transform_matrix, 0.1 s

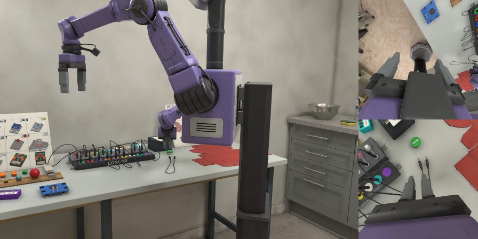R 362 -441 93, 15 -55 -82, -97 -26 0, 19. L 536 151 429, 0 0 -100, 0 -100 0, 94. Base. Camera -127 1146 503, 26 -95 -16, -97 -26 1
right matrix: 0.210 -0.966 0.149 0.362 -0.796 -0.258 -0.548 -0.441 0.568 -0.003 -0.823 0.093; gripper: 0.019
left matrix: 1.000 0.000 -0.001 0.536 0.000 -1.000 0.000 0.151 -0.001 0.000 -1.000 0.429; gripper: 0.094
base: 0.000 0.000 0.000

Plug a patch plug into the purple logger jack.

right matrix: 0.285 -0.920 0.270 0.336 -0.666 -0.393 -0.634 -0.442 0.689 0.001 -0.725 0.068
left matrix: 1.000 0.000 0.000 0.537 0.000 -1.000 0.001 0.151 0.000 -0.001 -1.000 0.429
